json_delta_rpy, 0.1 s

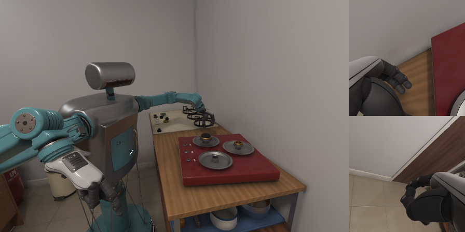R 403 -440 233, 0 0 -100, 99 -17 0, 0, tips 32 78 95, 29 110 121, 5 40 64. L 545 416 130, 0 -1 -100, -61 -80 0, 54, tips 15 -12 125, 21 -81 126, 4 -82 125. Base. Camera 685 -654 529, -32 90 -29, 94 32 -5

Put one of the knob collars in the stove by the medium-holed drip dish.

{"left": {"position": {"x": -18.1, "y": 16.3, "z": -1.7}, "rotation": {"roll": 0.1, "pitch": 0.0, "yaw": 4.0}}}
